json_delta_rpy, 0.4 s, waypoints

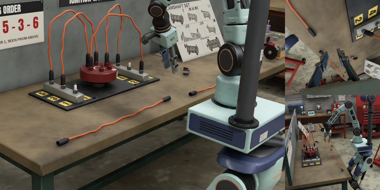R 415 -160 123, 4 -43 -90, 98 -17 13, 37. Base. Camera -655 1306 659, 60 -72 -35, -76 -65 5

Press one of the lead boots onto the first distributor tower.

{"arm": {"position": {"x": -41.4, "y": 83.7, "z": -45.3}, "rotation": {"roll": -24.4, "pitch": 9.8, "yaw": 6.2}}}
